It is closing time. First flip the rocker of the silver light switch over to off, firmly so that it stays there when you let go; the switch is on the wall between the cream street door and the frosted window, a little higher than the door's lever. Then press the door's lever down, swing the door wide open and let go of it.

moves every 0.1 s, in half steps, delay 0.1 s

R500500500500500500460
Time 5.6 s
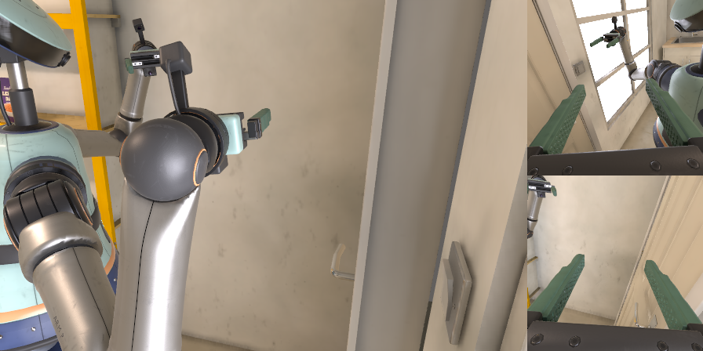C520 R488529391517507598598486484080e465594331 L435523492531507405405508470080e391586552

R505504497499502502460
R510510492499504502460
R523520484497510503460
R538532475494516507460
R548544468493522511460
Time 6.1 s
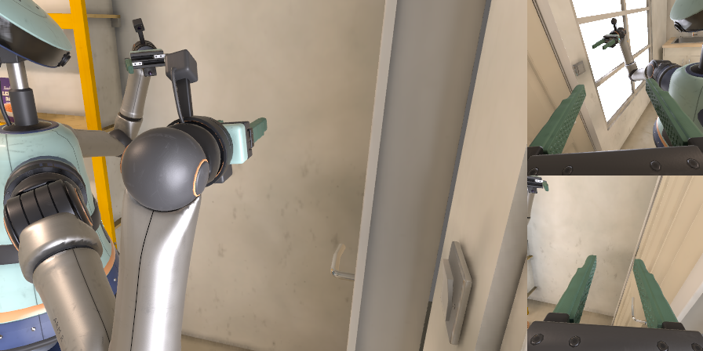C520 R492532388523509597597488479044e464596331 L435523492531507405405508470080e391586552

R556550461492526512460
R561550461490528514500
R561550461488528513500
R559548460490530514500
R558548462490530514500
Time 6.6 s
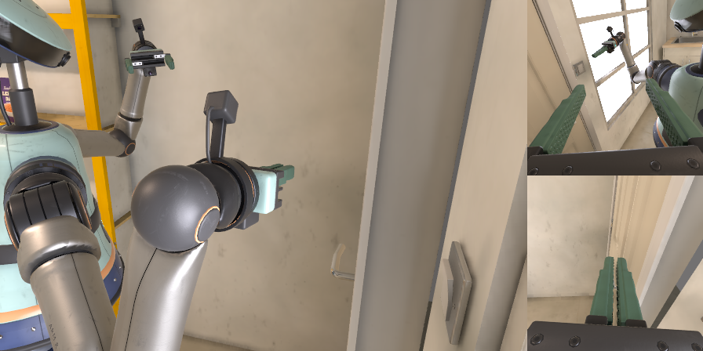C520 R507545378544521587590497456000e461600331 L435523492531507405405508470080e391586552

R558544464490530514500
R556542463490530514500
R553538465490530514500
R551534466490530514500
R550532468488530513500
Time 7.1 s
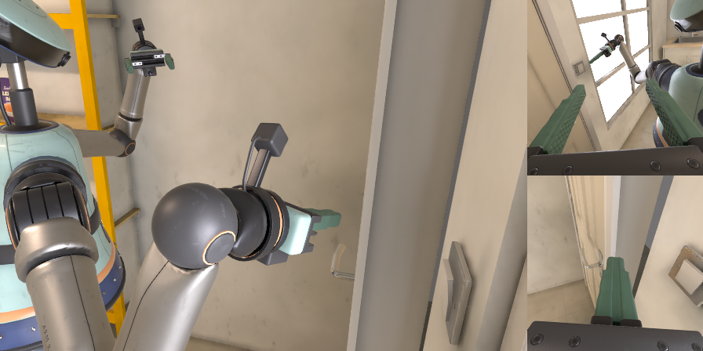C520 R522556368562535570574503433000e458601330 L435523492531507405405508470080e391586552

R546530469488530513500
R545528471490532514500
R543526472490532514500
R540520474490532514500
R540520474490532514500
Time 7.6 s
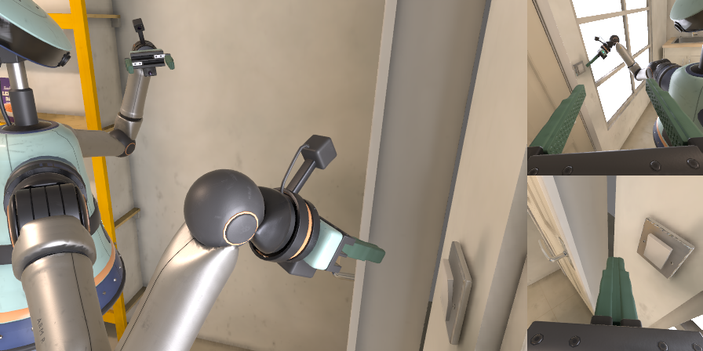C520 R535564360573550547552504414000e456597326 L435523492531507405405508470080e391586552

R538516475490530514500
R533512478490530514500
R528508483491526510500
R523506485493522509500
R515504490494516507500
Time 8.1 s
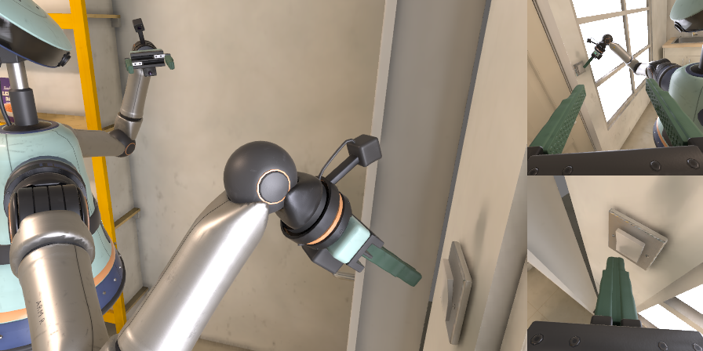C520 R544567354576561522527501404000e458587323 L435523492531507405405508470080e391586552

R510500494496510505500
R505500497499506502500
hold
R500502500500500500500
hold
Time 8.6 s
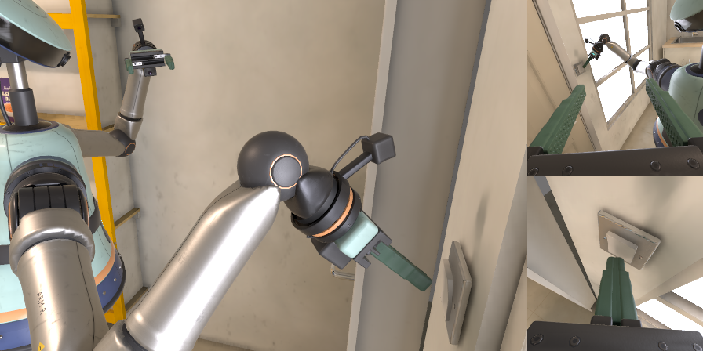C520 R546568353575564516520500402000e459583322 L435523492531507405405508470080e391586552

hold
R502500501
R506498500
R511498499
R511500499
R511500499
R511500499
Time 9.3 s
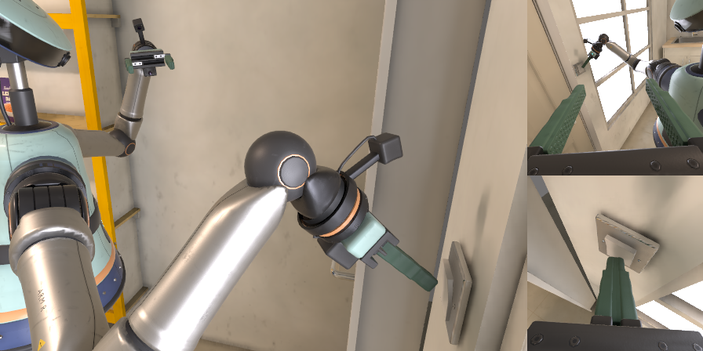C520 R548568353575564516520500402000e459582322 L435523492531507405405508470080e391586552

R511500499
R511500499
R511500497
R511500497
R511500497
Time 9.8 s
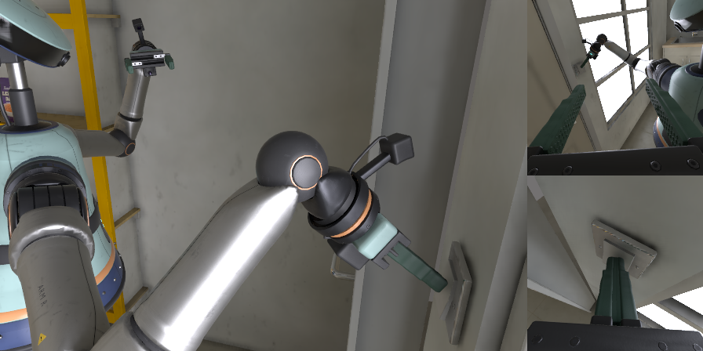C520 R550568352575564516521500402000e460580322 L435523492531507405405509470080e391586552

R514500495
R502500501
hold
hold
hold
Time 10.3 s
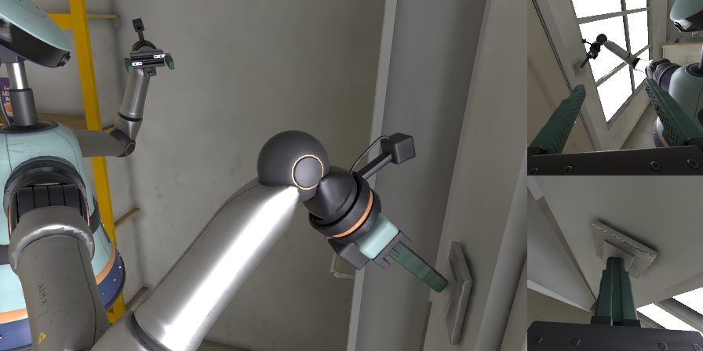C520 R550568352575565516520501402000e460579322 L435523492531507405405508470080e391586552

R504500499500500500500
hold
R499500502
R491500504499500498500
R475500508
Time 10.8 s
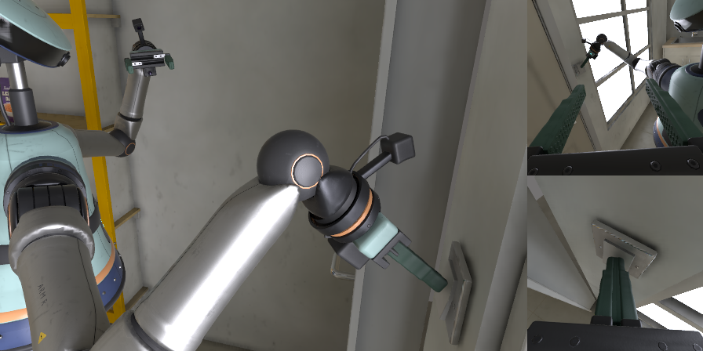C520 R550568353575565516520500402000e460579322 L435523492531507405405509470080e391586552

R459500512
R464500511
hold
R498500501
hold
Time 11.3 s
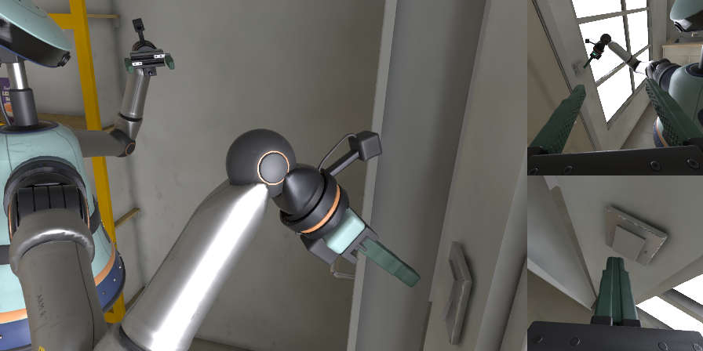C520 R543568354575564515520500402000e459584322 L435523492531507405405508470080e391586552

hold
R484500504500500500540 L507508496502500499464
R469500508500500500540 L517518490503498497500
R453500514502500501540 L530532481505496495500
R443500518502500501540 L543546472510496494500
R446500516499500502540 L557560466512496493500
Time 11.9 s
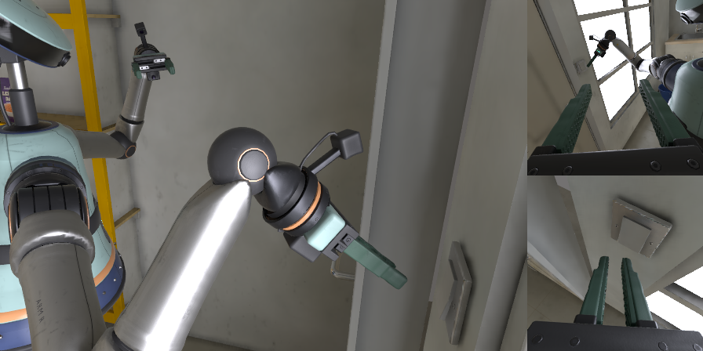C520 R537568356575564516520500402021e458587323 L439527490533508406406511468059e392588551

R455500513499500502540 L564568462515494492500
R471500509500500500540 L567570460515492490500
R482500505500500500532 L567570460515492490500
L567570460515492490500
R498500501 L569570461517492490500
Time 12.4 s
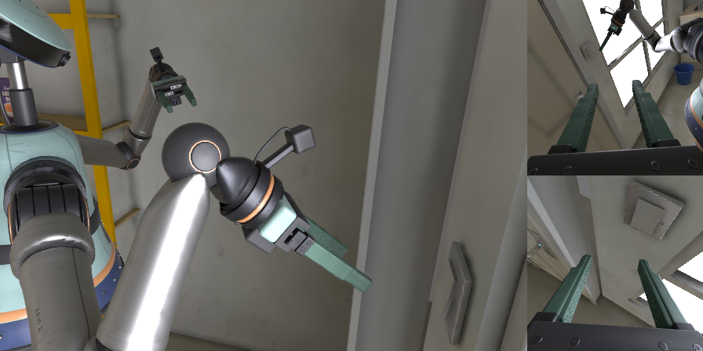C520 R526568359575564515520500402066e457591324 L455544479539517409409523466044e397595546

L568570463517492490500
L568568463517492490500
L568566463518492488500
L568568463518490488500
L568568463518490488500
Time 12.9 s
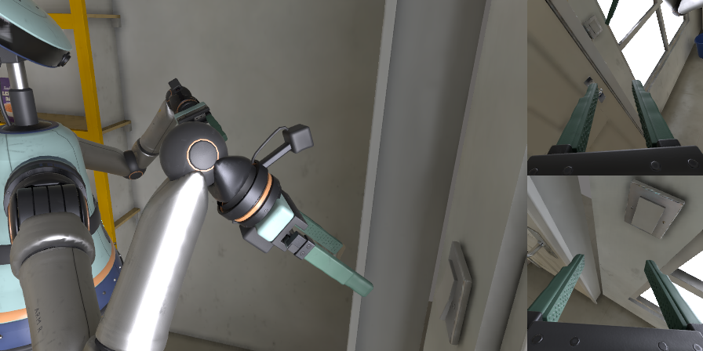C520 R526568359575564515520500402080e457591324 L472561469546526415414536464044e403600540

L570568463520490487500
L570566465520490487500
L570564465520490487500
L569564467521488485500e527516462
L569562469523488485500
